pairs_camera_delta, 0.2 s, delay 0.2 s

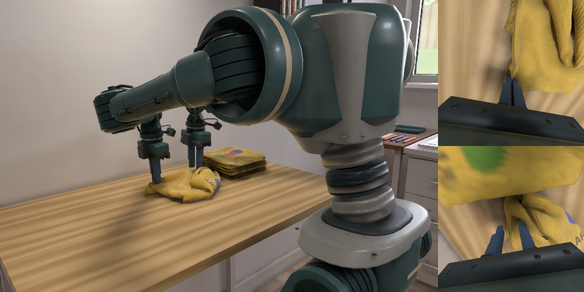R -81 66 1186, -2 98 20, 67 16 -72, 31. L -196 103 1077, 6 96 26, 66 16 -73, 2. Base. Camera 1186, -2 -97 -23

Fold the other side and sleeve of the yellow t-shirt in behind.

R: position x=+0 y=-37 z=-8 rotation rx=-0.1 ry=+0.1 rz=-0.4 | L: position x=+0 y=-5 z=-1 grip=+1 | base forward=+0 left=+0 turn_left=+0.0
